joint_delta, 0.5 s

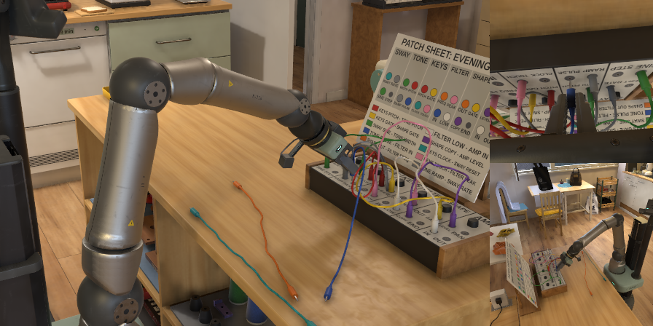R joints -11 8 0 106 -20 24 26, 623 78 105, 70 -1 -71, 1 100 0, 11. Torso joints 269. Base. Camera -234 -982 677, 45 80 -39, 87 -49 0

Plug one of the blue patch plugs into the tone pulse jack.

R502508500494502497498490 B500500500
